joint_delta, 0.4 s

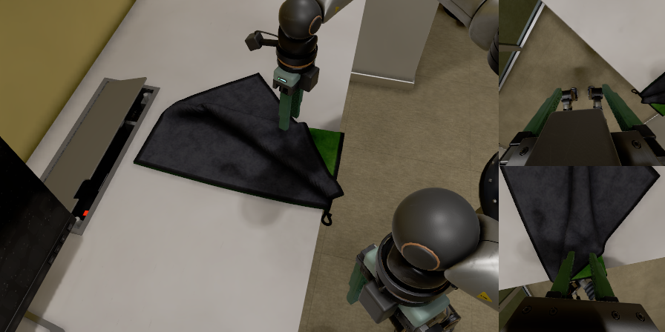R joints 85 98 -86 115 -90 88 81, 310 -462 89, 2 0 -100, -90 -43 -2, 29. L joints 105 1 -89 64 104 -98 64, 473 -31 213, 0 0 -100, 0 -100 0, 80. Torso joints 243. Camera 708 74 798, -30 -53 -79, -86 50 0

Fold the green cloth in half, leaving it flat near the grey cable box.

R469564501365510473441500
